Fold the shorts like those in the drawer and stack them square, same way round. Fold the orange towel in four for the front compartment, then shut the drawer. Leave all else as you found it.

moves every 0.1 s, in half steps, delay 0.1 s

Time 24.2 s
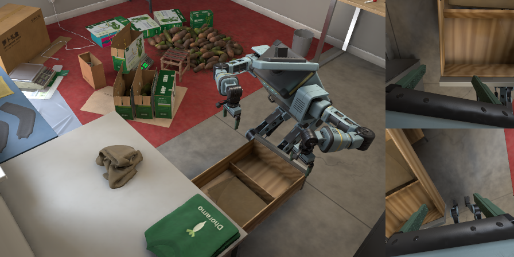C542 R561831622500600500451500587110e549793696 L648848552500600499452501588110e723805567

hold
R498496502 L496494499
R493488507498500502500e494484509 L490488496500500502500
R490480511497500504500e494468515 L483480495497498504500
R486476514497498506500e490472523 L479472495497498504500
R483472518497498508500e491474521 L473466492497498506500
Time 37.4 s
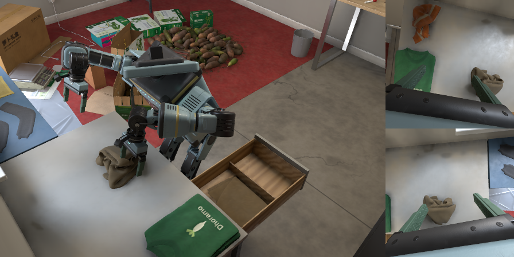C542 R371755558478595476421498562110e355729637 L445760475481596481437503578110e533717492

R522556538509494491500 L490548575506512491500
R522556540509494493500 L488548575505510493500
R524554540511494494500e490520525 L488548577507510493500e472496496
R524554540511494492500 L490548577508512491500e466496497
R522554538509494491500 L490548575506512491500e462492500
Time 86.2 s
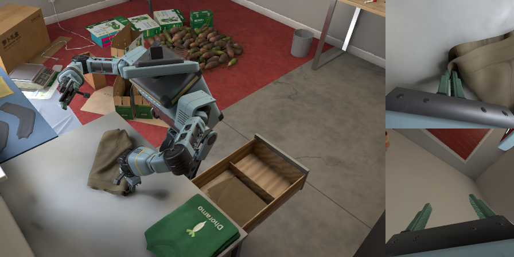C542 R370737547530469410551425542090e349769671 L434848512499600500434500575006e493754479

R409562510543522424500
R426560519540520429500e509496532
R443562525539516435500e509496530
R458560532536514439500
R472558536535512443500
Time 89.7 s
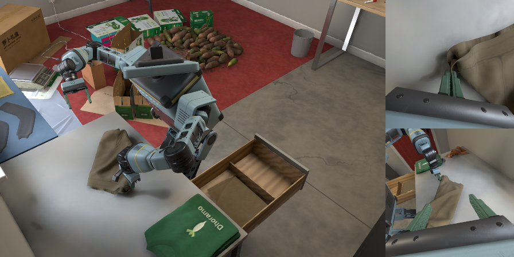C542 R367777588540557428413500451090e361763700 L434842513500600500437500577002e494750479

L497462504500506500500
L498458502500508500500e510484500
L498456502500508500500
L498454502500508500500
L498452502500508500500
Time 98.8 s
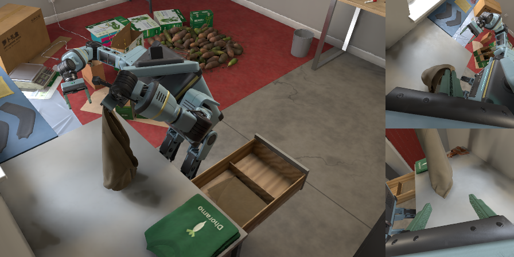C542 R367778588540557428413500451090e361763700 L423712508455578544544477587002e509717489

L496482497513476494500
L495484495513476492500
L495484495513474492500
L494484497515474492500
L494482497515474492500
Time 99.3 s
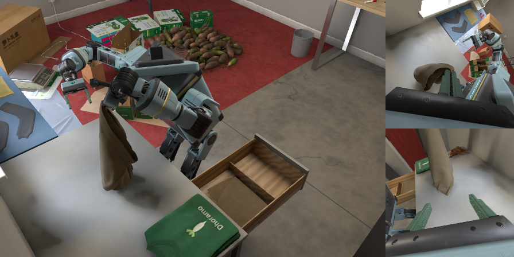C542 R367777588540557428413500451090e361763700 L422708507450576542521464591002e509715490

L494482497513474492500
L495482495513472492500
L495482495515472492500
L495482495515474492500
L495484495515474492500
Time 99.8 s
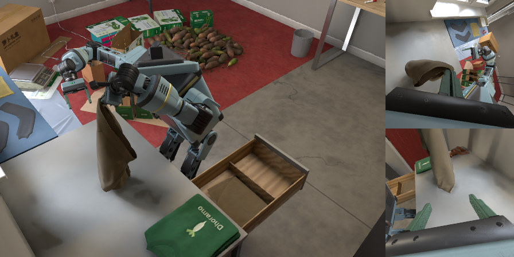C542 R367777588540557428413500451090e361763700 L420703506446574539495451587002e510712493

L495484495515474492500
L494488497515474492500
L494490497515474492500
L495492495517474493500
L497492495517474493500
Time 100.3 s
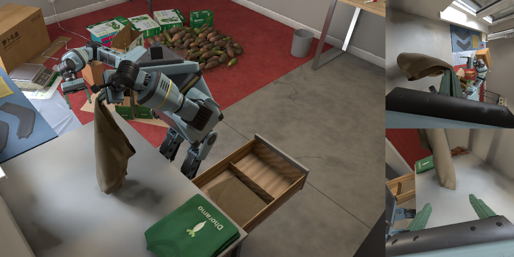C542 R367777588540557428413500451090e361763700 L419700505442573536471440575002e510709495

L495494495517474493500
L495494495517474495500
L495494495517474495500e502500498
L497494495517474493500
L495494495517476493500
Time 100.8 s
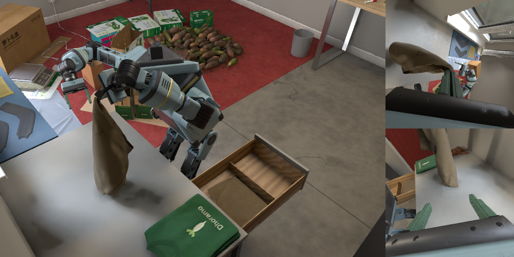C542 R367777588540557428413500451090e361763700 L417699503438571533451432555002e511708496

L494494497517476495500
L496494497517476495500
L497494495515476494500
L497494495515478494500
L496494497515478494500e498500500
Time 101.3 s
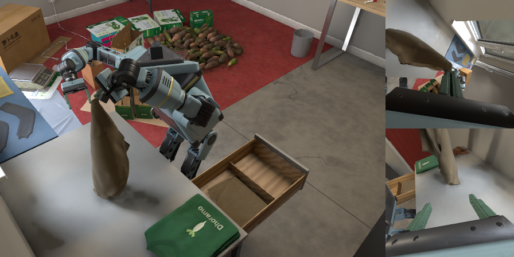C542 R367777588540557428413500451090e361763700 L416698502436570530437429532002e512707497

L497496495513480494500
L497496495513482494500e494502497
L497494495513482496500
L496496497511482496500
L498496498511484496500
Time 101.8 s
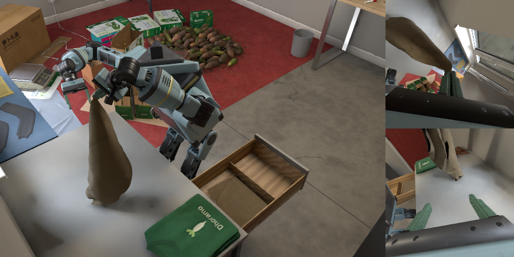C542 R367777588540557428413500451090e361763700 L415697501434570527430430511002e511707497

L498496498509486497500
L498496498509486497500
L498498498509488497500
L498496498509488497500
L498496498509490497500
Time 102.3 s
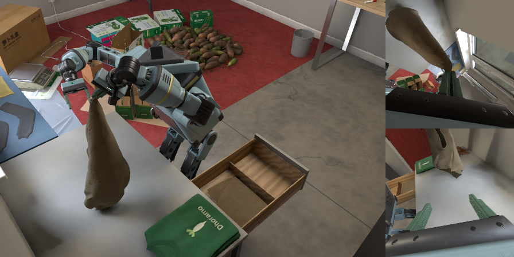C542 R367777588540557428413500451090e361763700 L414696500433570524427432496002e512706498

L498496500507490497500
L498498500505492497500
L498498500504492499500
L500498500504494499500
L500498500
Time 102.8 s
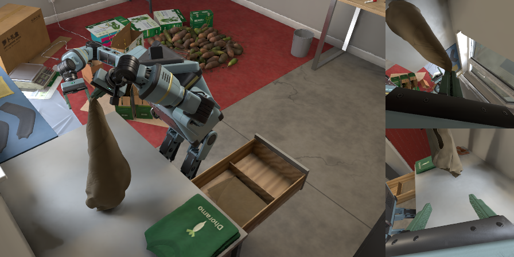C542 R367777588540557428413500451090e361763700 L414696500433570522426434487002e511705499

L500498500502498500500
hold
hold
hold
hold
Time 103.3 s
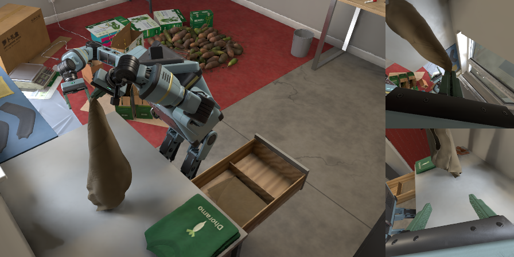C542 R367777588540557428413500451090e361763700 L414696500433570522426434485002e512704499

hold
hold
hold
hold
hold
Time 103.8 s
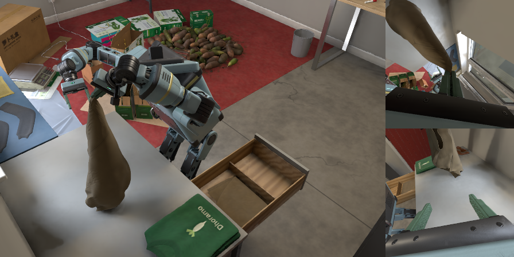C542 R367777588540557428413500451090e361763700 L414696500433570522426434485002e512704499

hold
hold
hold
hold
hold
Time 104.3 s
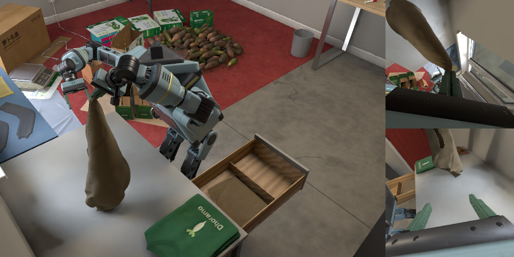C542 R367777588540557428413500451090e361763700 L414696500433570522426434485002e512704499

hold
hold
hold
hold
hold
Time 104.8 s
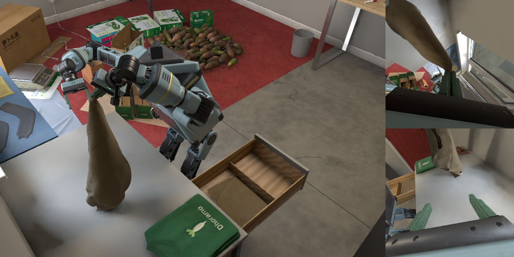C542 R367777588540557428413500451090e361763700 L414696500433570522426434485002e512704499

hold
hold
hold
hold
R506498491498498498480
R513498480494498497500
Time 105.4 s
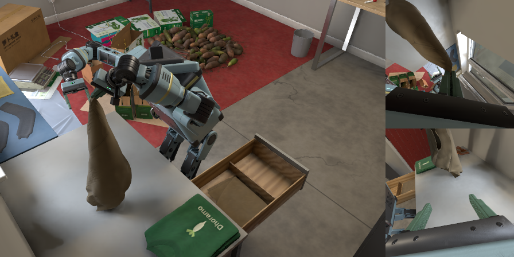C542 R367777588540557428413500451090e361763700 L414696500433570522426434485002e512704499

R520496467491498494500
R523496459489498492500
R528494450487496492500
R534494441483496489500e478512458
R539492433482496489500e477514452
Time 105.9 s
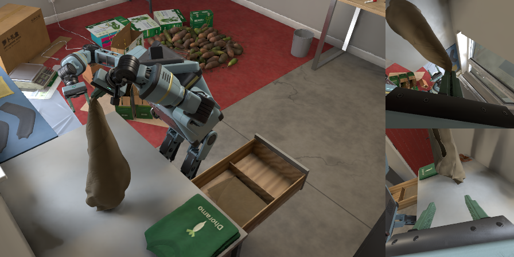C542 R372777578545549425414501449070e357766694 L414696500433570522426434485002e512704499

R542492430482496489500e476520446
R542492428480496487500e478526438
R542492428480496487500
R542490428480496487500
R542490430480496487500
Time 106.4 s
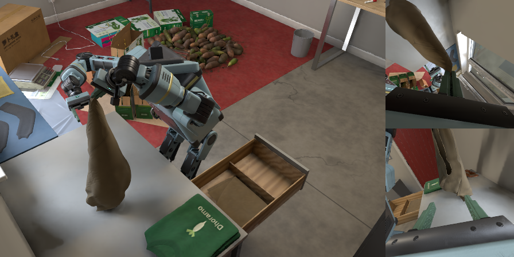C542 R383774559552530420416501445070e351772679 L414696500433570522426434485002e511705499

R539492433482496487500
R534492439483496489500e496534435
R529494448485496492500e499528443
R525494457487498492500e504528452
R521498467489498492500e504526462
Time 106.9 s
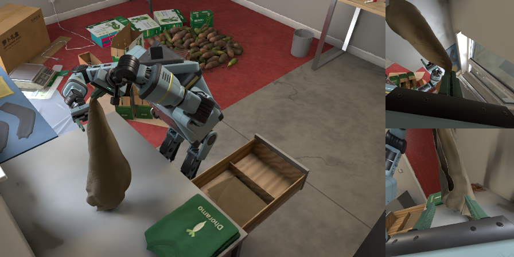C542 R392772542558510419419500442070e349781661 L414696500433570522426434485002e511704499

R514496476493498495500e504518472
R508500487
R503498496498500500500
R500500500
hold
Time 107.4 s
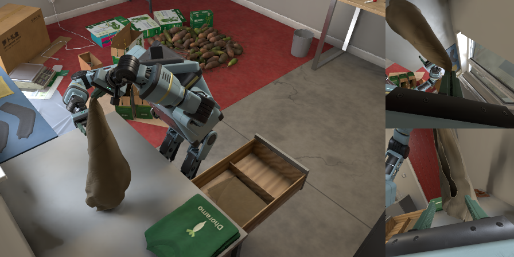C542 R396772536559504420420500441070e350785655 L414696500433570522426434485002e512704499

hold
hold
hold
hold
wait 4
R506502491
